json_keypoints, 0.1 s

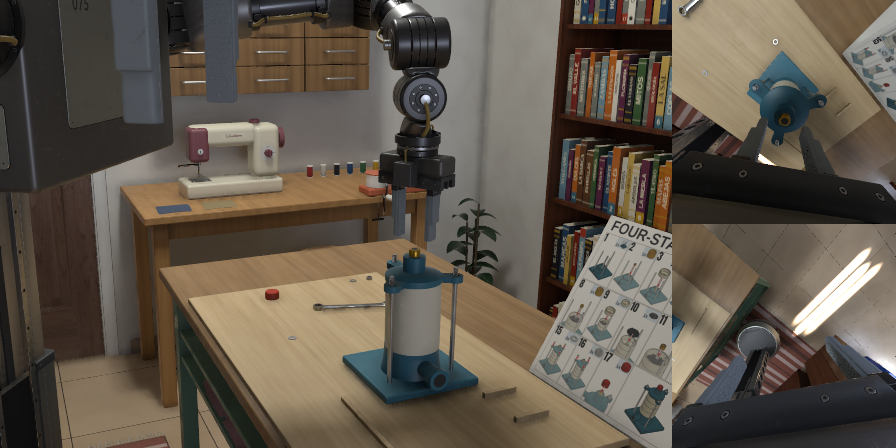R 425 -434 536, 0 0 -100, 0 -100 0, 110. L 494 259 264, 0 0 -100, 92 -40 0, 45. Base. Camera 622 -880 579, -21 94 -26, 98 22 0
{"right": {"points": [425.4, -434.4, 656.5, 425.4, -369.4, 536.5, 425.4, -499.4, 536.4]}, "left": {"points": [494.1, 259.1, 384.4, 523.7, 245.6, 264.5, 464.1, 271.5, 264.4]}, "base": [0.0, 0.0, 0.000]}

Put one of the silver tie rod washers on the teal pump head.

{"right": {"points": [425.0, -434.6, 656.5, 425.2, -369.5, 536.6, 425.2, -499.5, 536.5]}, "left": {"points": [490.8, 260.3, 390.5, 513.5, 249.8, 270.5, 467.7, 269.7, 270.5]}, "base": [-0.1, 0.1, 0.000]}
